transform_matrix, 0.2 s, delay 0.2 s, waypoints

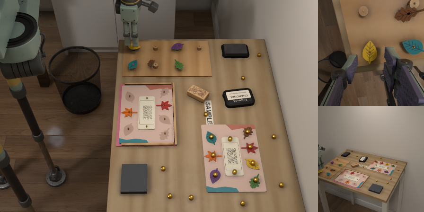R 522 216 65, 1 0 -100, -14 -99 0, 42. Base. Camera 602 -820 1016, 0 61 -79, 100 0 0
matrix: 0.991 -0.136 0.005 0.522 -0.136 -0.991 -0.004 0.216 0.006 0.003 -1.000 0.065; gripper: 0.042
base: 0.000 0.000 0.000

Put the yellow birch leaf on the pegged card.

matrix: 0.991 -0.137 0.002 0.520 -0.137 -0.991 0.003 0.220 0.002 -0.003 -1.000 0.055
